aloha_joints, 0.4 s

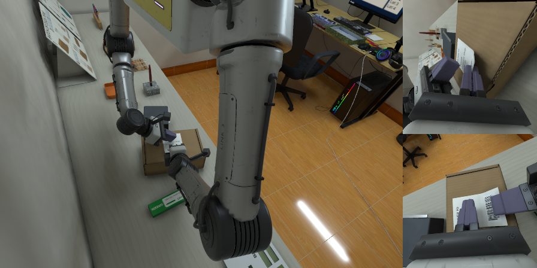R joints 1 20 -72 92 63 -77 79, 26 9 877, -74 31 -59, 39 92 0, 0. L joints 26 36 -118 96 141 -7 -44, 42 65 861, -33 -78 -53, 20 49 -85, 0. Torso joints 605. Base. Camera 318 484 1539, -46 -48 -75, -80 58 12
[0.449, 0.636, -2.061, 1.679, 2.457, -0.116, -0.776, 0.00, 0.015, 0.342, -1.264, 1.606, 1.094, -1.346, 1.381, 0.00, 0.605, 0.000, 0.000, 0.000]

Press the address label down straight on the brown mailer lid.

[0.446, 0.635, -2.058, 1.675, 2.457, -0.118, -0.777, 0.00, 0.009, 0.315, -1.268, 1.533, 1.089, -1.316, 1.340, 0.00, 0.605, 0.000, 0.000, 0.000]
